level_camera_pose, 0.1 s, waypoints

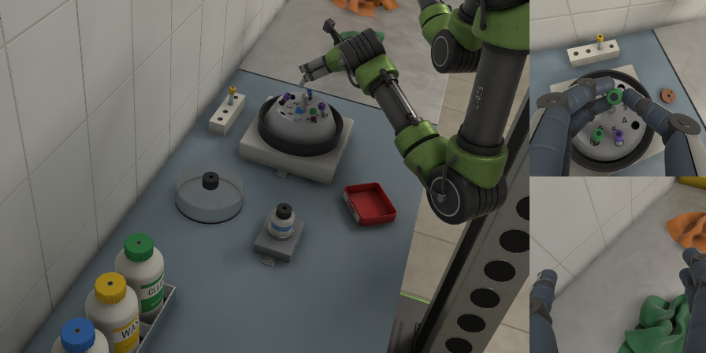R 304 716 1746, -37 54 76, 91 4 42, 126, tips 0 -75 146, 12 74 147, -12 74 147. L 192 748 1251, -51 69 52, 67 -6 74, 7, tips 0 12 144, 12 -12 146, -12 -12 146. Base. Camera 973, 7 65 75, 99 -11 0
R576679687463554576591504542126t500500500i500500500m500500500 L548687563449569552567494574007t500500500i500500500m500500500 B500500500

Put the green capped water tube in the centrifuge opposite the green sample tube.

L548689564449569552567494574000t500496499i500503498m500504498
